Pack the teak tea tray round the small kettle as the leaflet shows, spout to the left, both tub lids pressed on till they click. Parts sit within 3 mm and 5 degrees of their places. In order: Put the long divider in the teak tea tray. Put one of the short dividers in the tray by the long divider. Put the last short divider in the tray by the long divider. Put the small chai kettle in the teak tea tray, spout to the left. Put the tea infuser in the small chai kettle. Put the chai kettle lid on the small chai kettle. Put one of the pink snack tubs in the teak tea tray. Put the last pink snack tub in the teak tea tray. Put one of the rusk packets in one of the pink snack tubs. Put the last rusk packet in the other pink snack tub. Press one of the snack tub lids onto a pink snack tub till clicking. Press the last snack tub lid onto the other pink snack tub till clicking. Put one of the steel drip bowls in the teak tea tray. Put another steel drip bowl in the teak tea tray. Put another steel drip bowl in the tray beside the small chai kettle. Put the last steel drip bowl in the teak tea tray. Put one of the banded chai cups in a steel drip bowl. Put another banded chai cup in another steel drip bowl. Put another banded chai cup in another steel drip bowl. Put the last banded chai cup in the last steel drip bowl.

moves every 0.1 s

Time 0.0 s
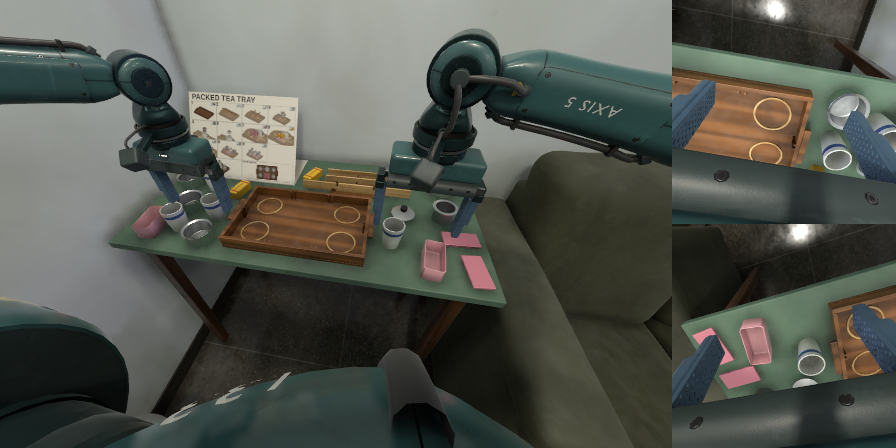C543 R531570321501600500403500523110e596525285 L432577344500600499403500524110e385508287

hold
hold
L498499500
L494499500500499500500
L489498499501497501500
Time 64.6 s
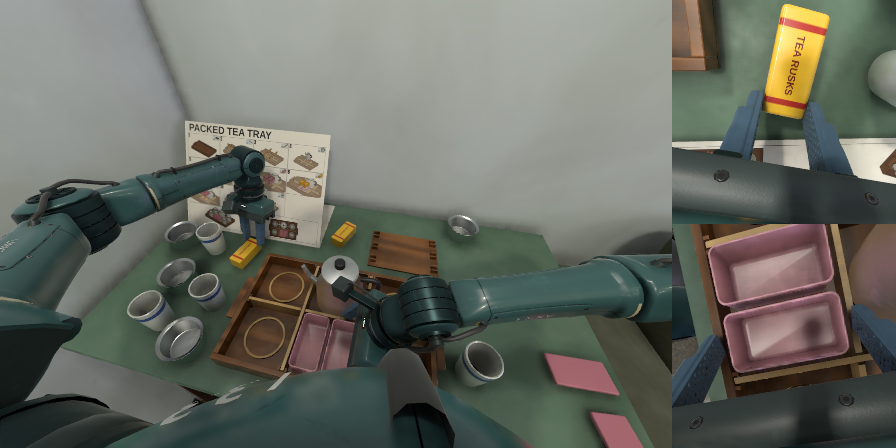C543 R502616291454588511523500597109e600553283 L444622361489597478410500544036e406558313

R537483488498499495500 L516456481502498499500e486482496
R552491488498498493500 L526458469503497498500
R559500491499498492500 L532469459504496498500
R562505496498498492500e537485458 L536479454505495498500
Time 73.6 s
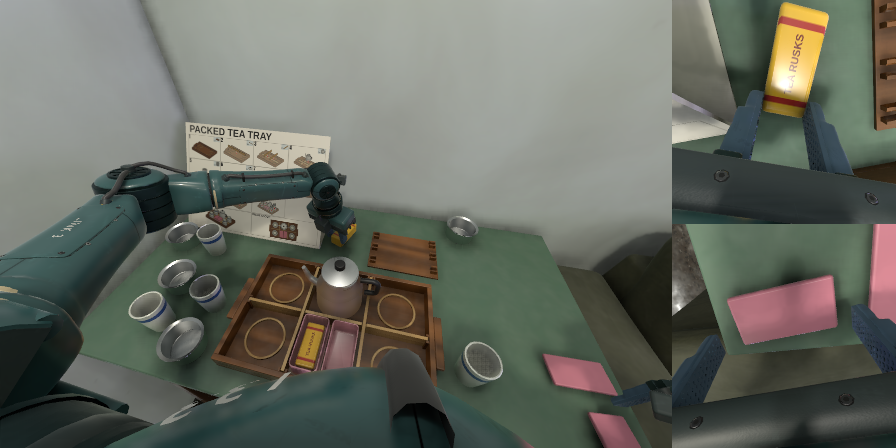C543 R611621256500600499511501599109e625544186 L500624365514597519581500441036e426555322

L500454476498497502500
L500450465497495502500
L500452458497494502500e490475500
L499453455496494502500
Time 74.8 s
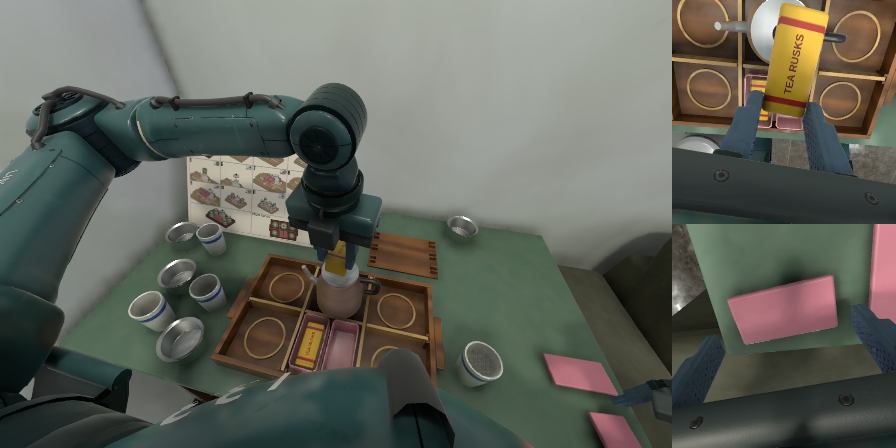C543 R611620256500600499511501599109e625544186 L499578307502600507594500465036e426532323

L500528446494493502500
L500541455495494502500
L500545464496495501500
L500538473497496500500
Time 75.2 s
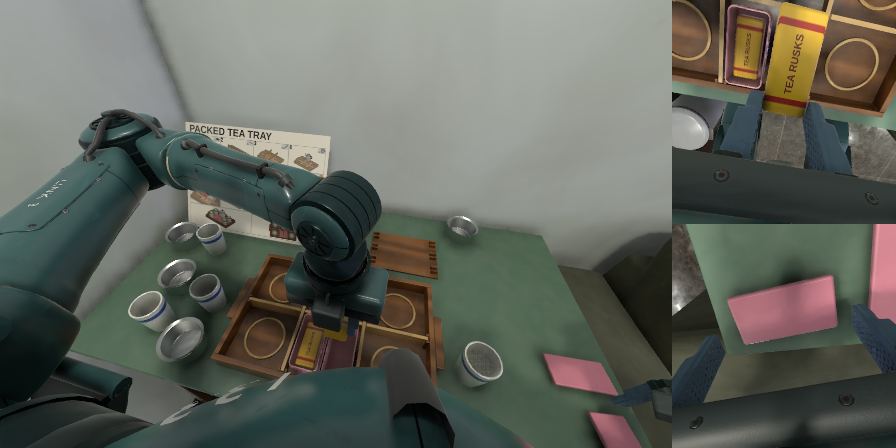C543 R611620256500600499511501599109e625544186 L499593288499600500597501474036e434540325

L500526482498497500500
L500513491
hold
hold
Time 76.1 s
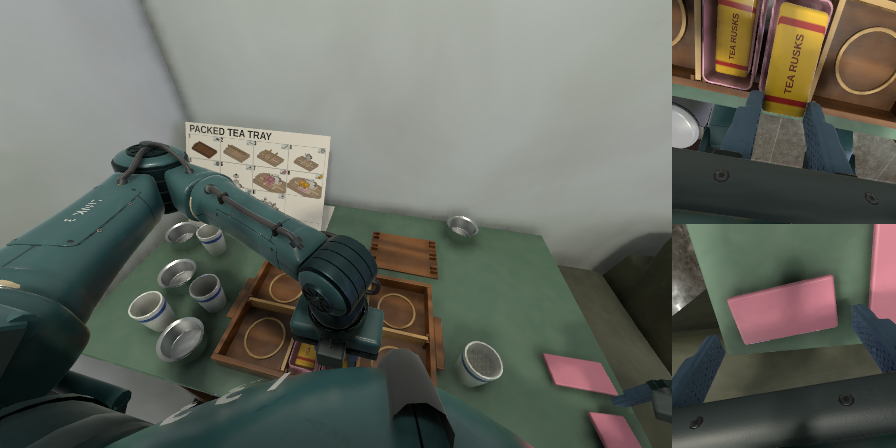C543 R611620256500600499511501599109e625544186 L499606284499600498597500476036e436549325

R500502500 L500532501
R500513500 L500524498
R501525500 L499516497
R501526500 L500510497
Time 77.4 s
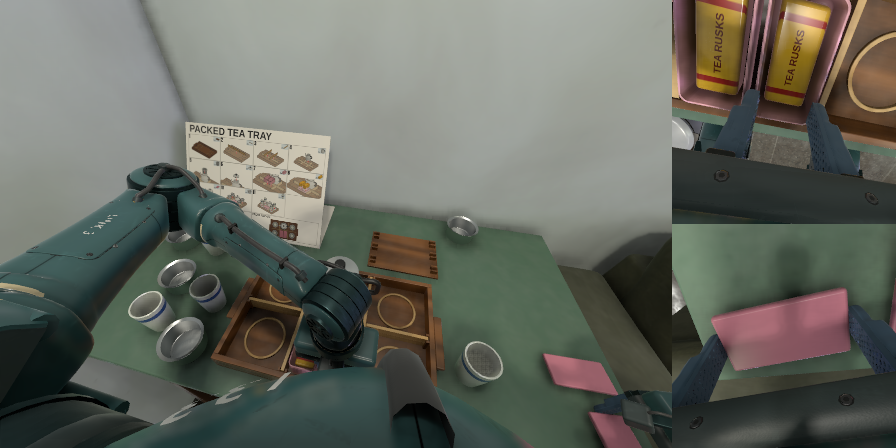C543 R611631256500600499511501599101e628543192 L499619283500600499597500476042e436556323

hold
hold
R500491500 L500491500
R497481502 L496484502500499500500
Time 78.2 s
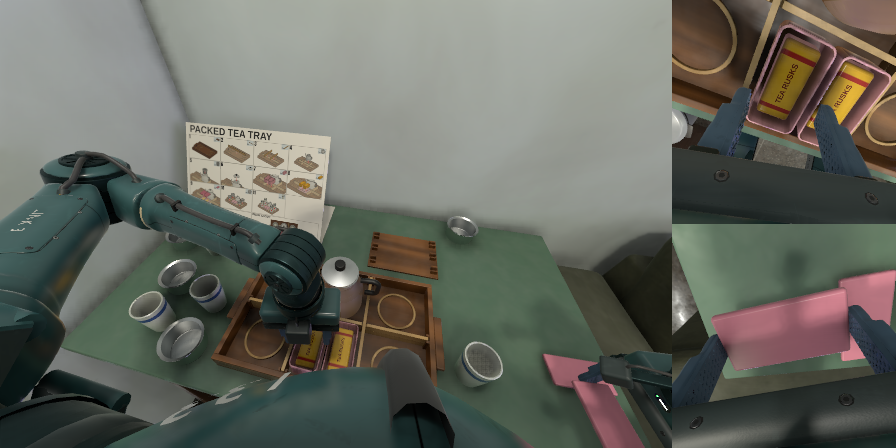C543 R599616266500600500512500599101e630542199 L484613295500600499600500498060e416550320

R454473537500502500500 L448495536500480500540
R450476533 L444495532500480501535
R445480528500501501500e499487572 L441495525501480501500
R441484523500502501500e491485575 L439495520501479501500
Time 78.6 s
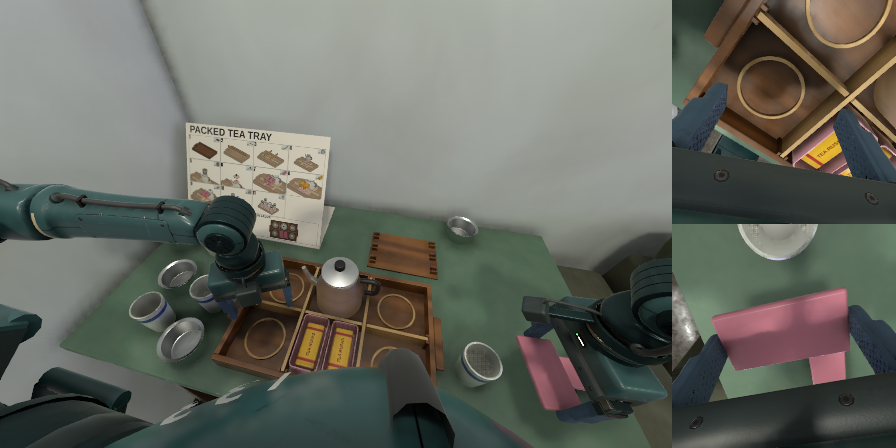C543 R577607279500600499514501599101e633539227 L461611308500600499596500527096e389545302

R438491517e483488576 L439495519500479500500
R436498510500502500500e475494575 L440496523500478500500
R435501504e466497573 L441497527500478501500
R435502498e460499568 L443499529500478501500
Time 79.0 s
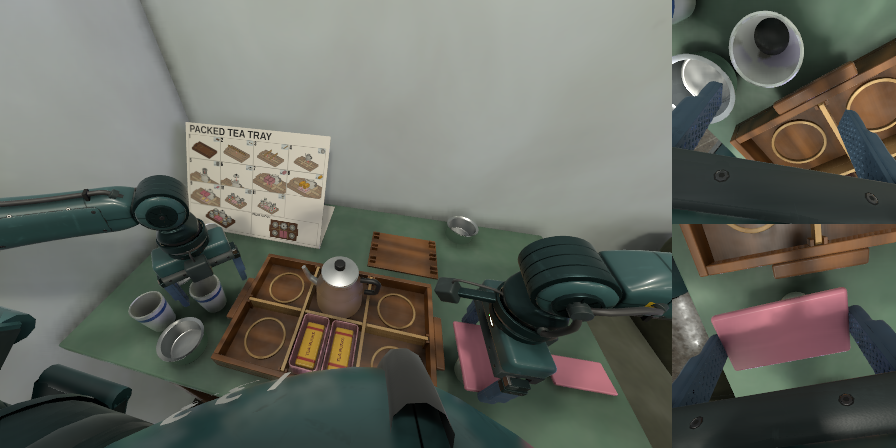C543 R551605283501600499516500599101e623534259 L436609318500600499583501556100e374542280

R436504497500502501500e452503563 L443499530500479501500
R436506499 L444500530501479501500
R437507507500502501500 L446502530501479500500
R438507515501502501500 L451505527500481500500
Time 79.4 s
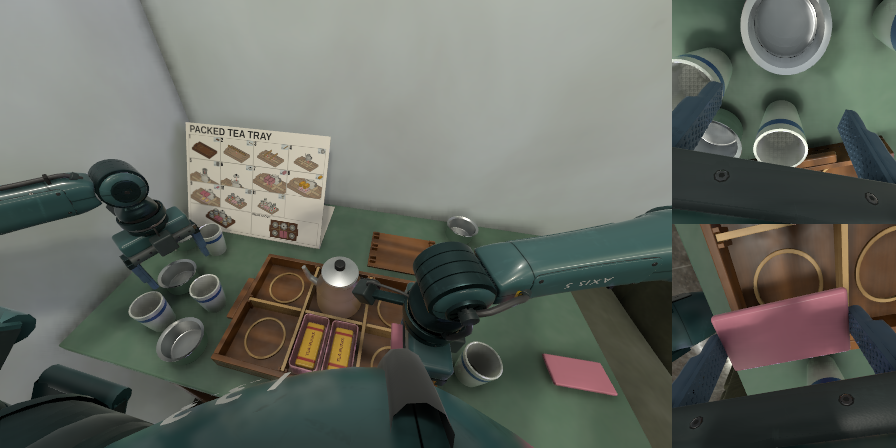C543 R525608284500600499519501598101e601537284 L413610330500600499562500578100e370541271

R440508518500502500500 L463510520500486501500
R445507518500502500500 L476512513500491501500
R457505514 L489509506
R470503511501501501500 L497504502
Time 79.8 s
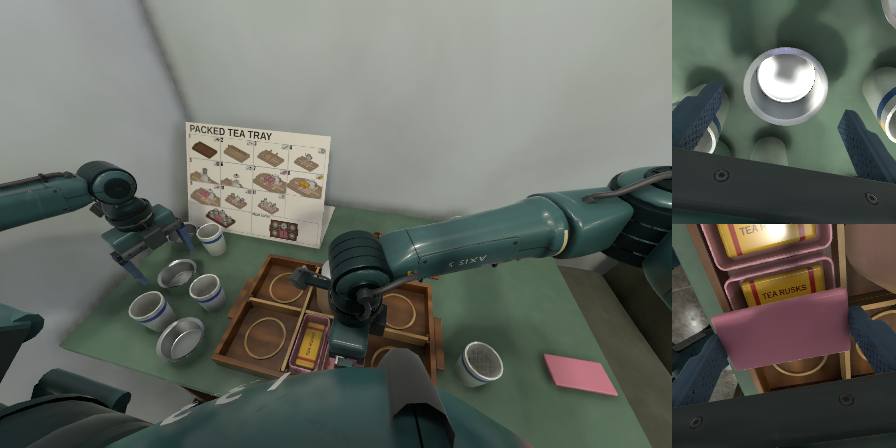C543 R504610291501600499521501598101e579541295 L404613335500600499553501585100e370541271

R485502506
hold
hold
hold
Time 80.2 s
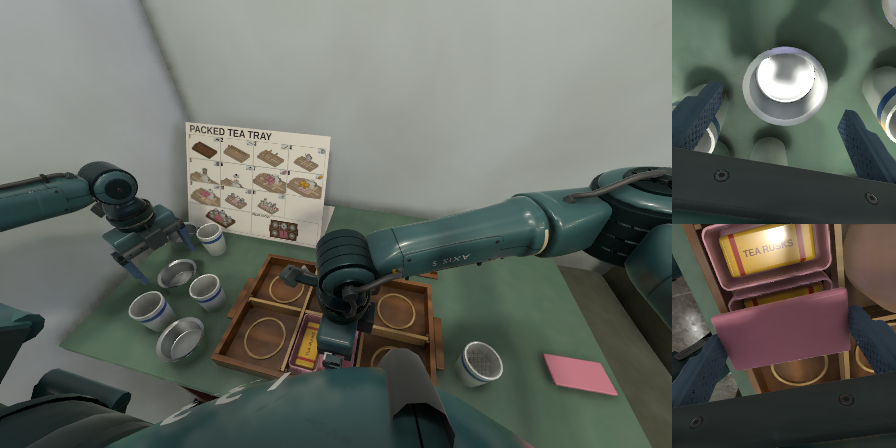C543 R502611292500600500522500598101e575542296 L404614335500600499553501585100e370541271

R501508501
R500516500
R500518500
R500515500
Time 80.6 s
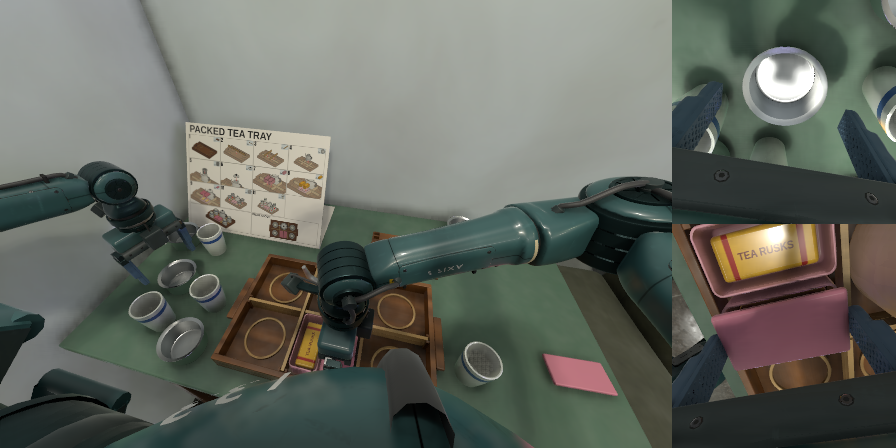C543 R502616292500600500522500598101e575544296 L404613335500600499553501585100e370541271

R500510500
R500508500
R500507500
R500507500e500501500
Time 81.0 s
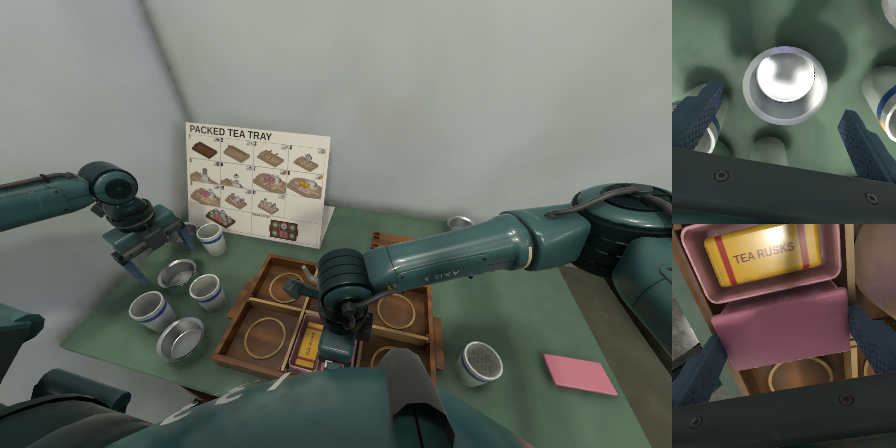C543 R502619292500600500522500598101e574546296 L404613335500600499553501585100e370541271

R500509500e499502500
R501512500e498504500
hold
R501511500
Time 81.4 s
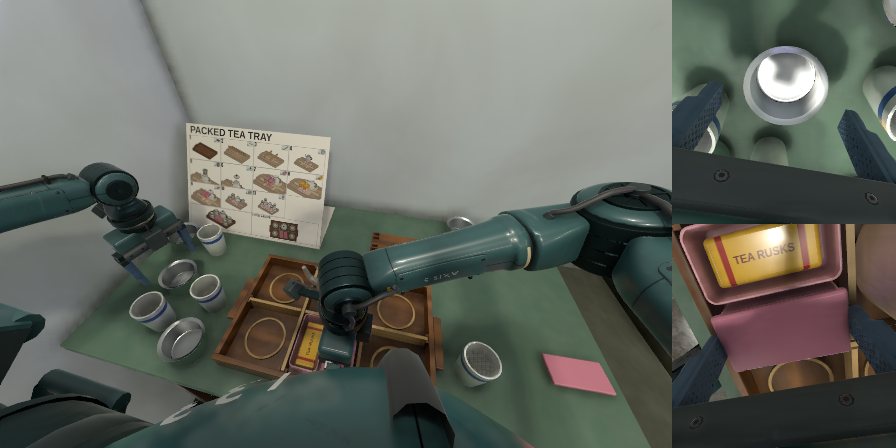C543 R502620292500600500522500598101e574546296 L404614335500600499553501585100e370541271

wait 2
R501506500
R501502500500500500510
R501501500
hold
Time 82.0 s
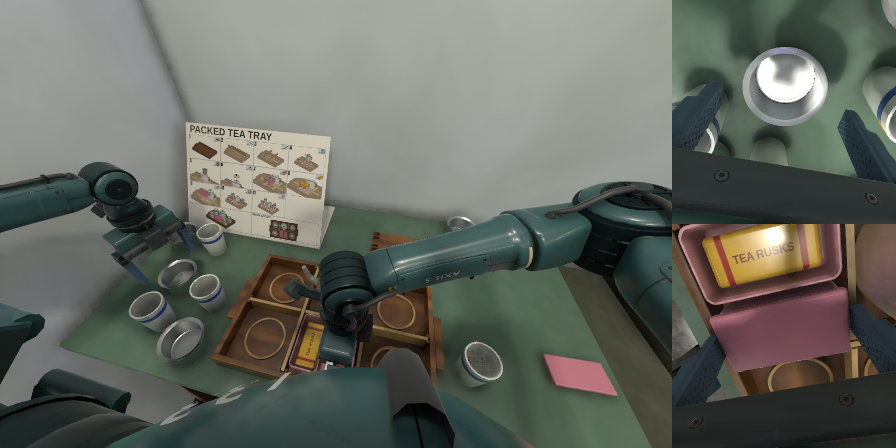C543 R502620292500600500522500598105e575546296 L404614335500600499553501585100e370541271

hold
R500498500
R500491500
R504483500500501500500
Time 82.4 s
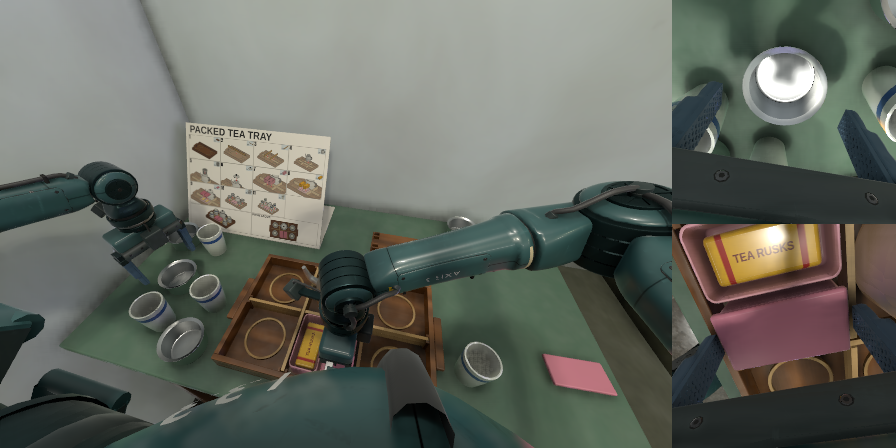C543 R502619292500600500522500598110e575545296 L404614335500600499553501585100e370541271

R523480499500509500500
R545483497499518500500
R560488496499524500500
R565493496500526500500
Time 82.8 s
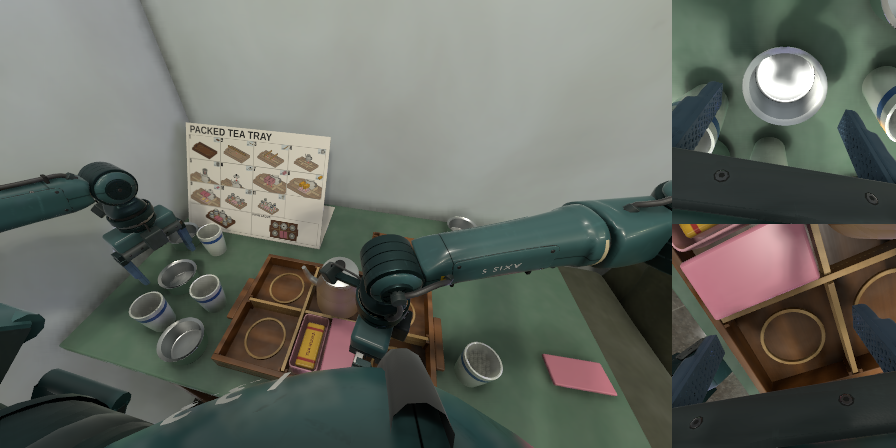C543 R518612291500600500542500591110e591541290 L404614335500600499553501585100e370541271

R566495495500526499500
R566496495500526499500e558491452
R567496496500526499500
R567497496500526499500
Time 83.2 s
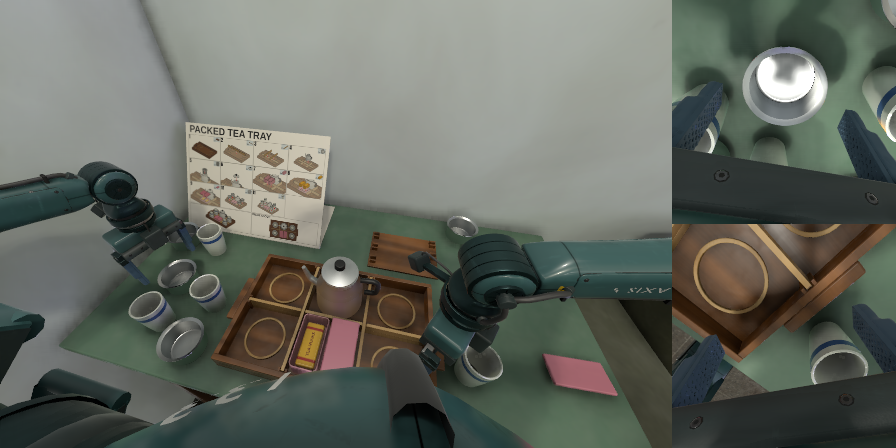C543 R545609289500600500573500569110e616537270 L404614335500600499553501585100e370541271

R567499495499526499500
R567500495499526500500
R567500495500526500500
R567501495500526499500
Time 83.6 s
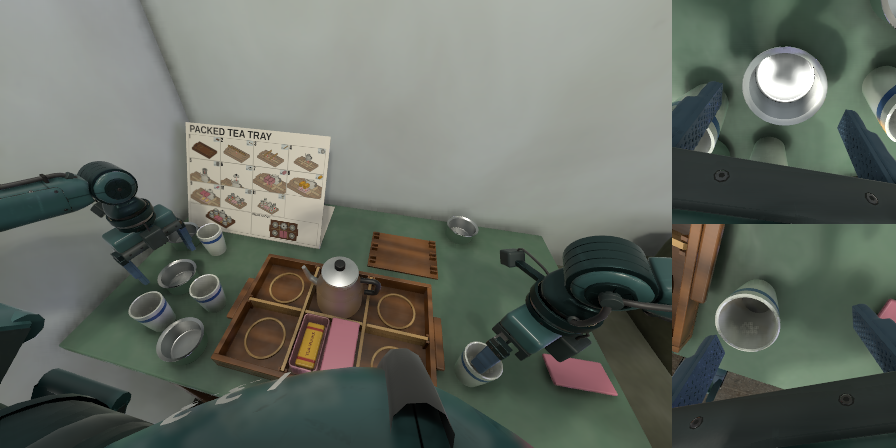C543 R573609287499600500593501537110e631538241 L404613335500600499553501585100e370541271

R565507496500526499500
R563515496500525499500
R560522496500523499500 L500500500
R555524496500521500500
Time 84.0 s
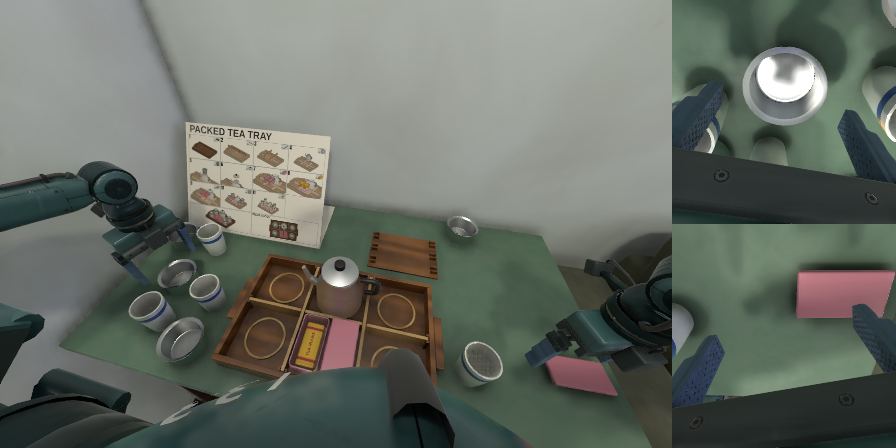C543 R599614285500600500600500502110e633541221 L404613335500600499553501585100e370541271

R543520497500517500500
R529514498500512499500
R514507499500506499500
hold
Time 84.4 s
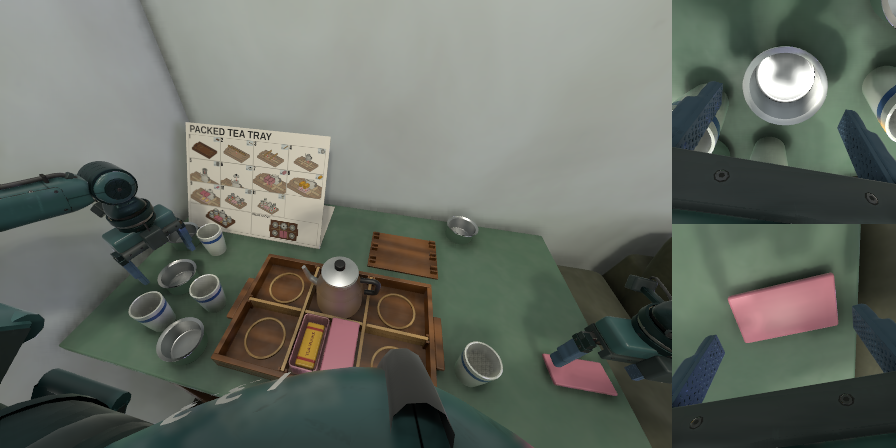C543 R612621284500600499599500483110e633542216 L404613335500600499553501585100e370541271

hold
R500500500
R500502500
R500513501
R500525501e501501512
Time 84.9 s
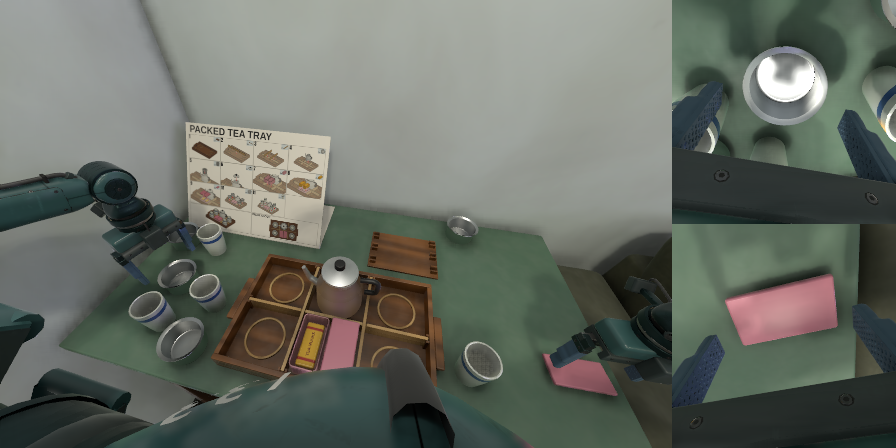C543 R612623284500600499599500483110e633542217 L404613335500600499553501585100e370541271

R500527501
R500520501
R500511500
R500504500500500500483
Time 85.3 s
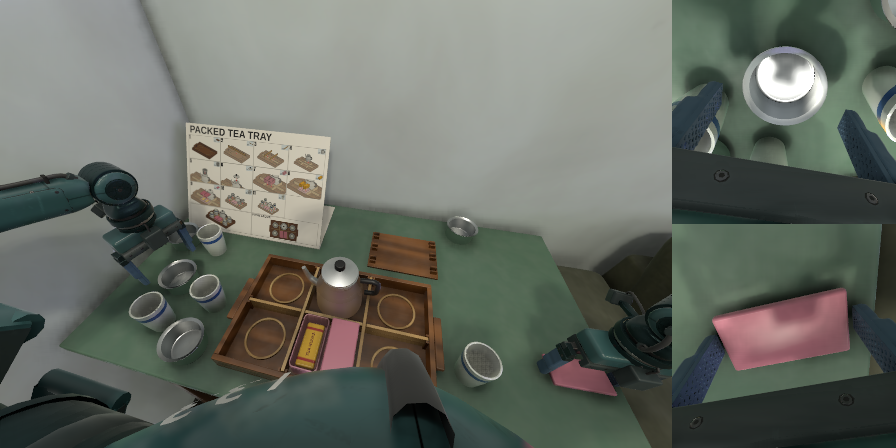C543 R612632284500600499599500483110e633543221 L404614335500600499553501585100e370541271

hold
R500500500
hold
R500498500
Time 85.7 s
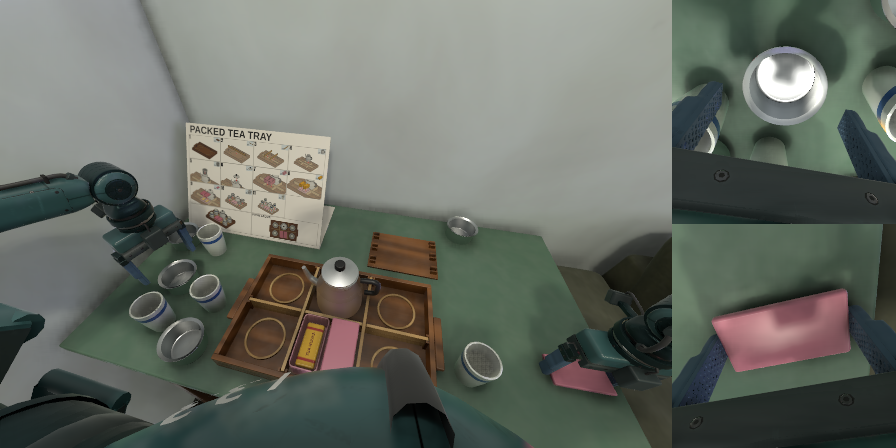C543 R612632284500600499599500484101e633543221 L404614335500600499553501585100e370541271

R500491500
R497482500500499500500
R483471501500494500500
R467464503500489500500
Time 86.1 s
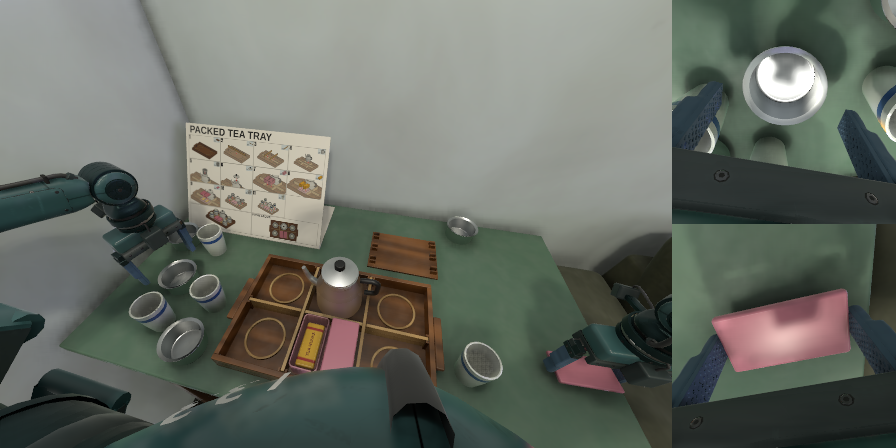C543 R611627284500600499599500485101e633542219 L404614335500600499553501585100e370541271

R455462505500485500500
R449465505500482500500
R446468505500481500500e498490532 Le500501500
R445472505499481501500e495487541
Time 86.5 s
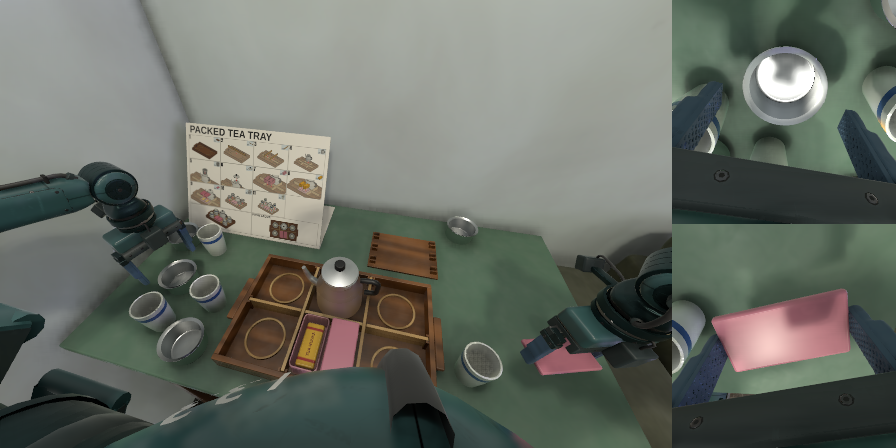C543 R592612286501600500600499508101e633539228 L404614335500600499553501585100e370541271

R442482505499480501500
R439493505500479501500
R437499505500479500500
R437500506500479500500e473494564
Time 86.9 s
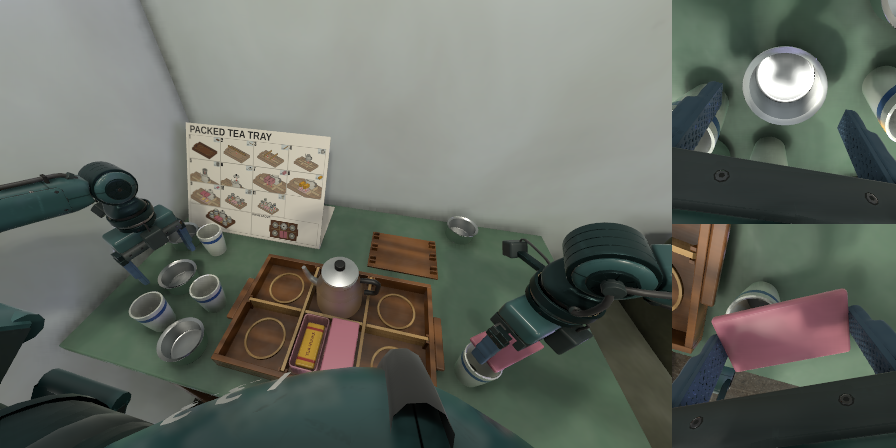C543 R565605288501600500592499539101e627536251 L404614335500600499553501585100e370541271

R437500506500478501500
R437501506500478501500
R437501505500478501500
R437502505500479501500
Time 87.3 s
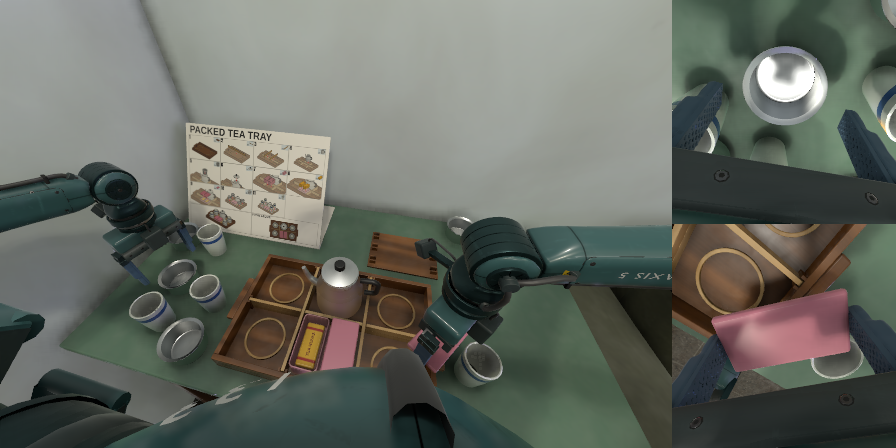C543 R539606291501600499575500566101e610536276 L404614335500600499553501585100e370541271

R437501505500479501500e443500544
R437502505500478500500
R438501506501478500500
R438502505500479501500
